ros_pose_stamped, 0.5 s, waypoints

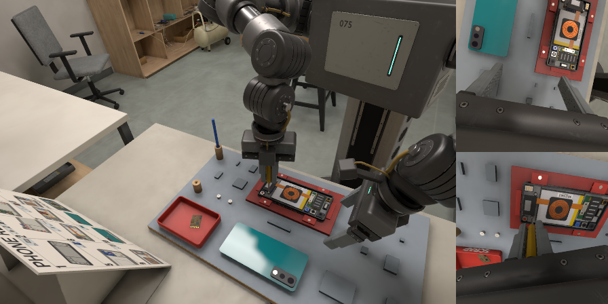R 522 13 88, 1 0 -100, -60 80 0, 13. L 526 198 101, 11 -45 -88, -96 -26 1, 94. Camera 849 308 552, -45 -61 -65, -74 66 -10
right_pose: {position: {x: 0.5220, y: 0.0135, z: 0.0879}, orientation: {x: -0.315, y: 0.949, z: 0.001, w: 0.003}}
right_gripper: {position: 0.0135}
left_pose: {position: {x: 0.5257, y: 0.1978, z: 0.1008}, orientation: {x: 0.773, y: -0.588, z: 0.187, w: 0.152}}
left_gripper: {position: 0.0936}

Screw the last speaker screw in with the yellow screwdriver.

right_pose: {position: {x: 0.5218, y: 0.0162, z: 0.0859}, orientation: {x: 0.306, y: 0.952, z: 0.003, w: -0.001}}
right_gripper: {position: 0.0000}
left_pose: {position: {x: 0.5256, y: 0.1977, z: 0.0998}, orientation: {x: 0.772, y: -0.588, z: 0.187, w: 0.152}}
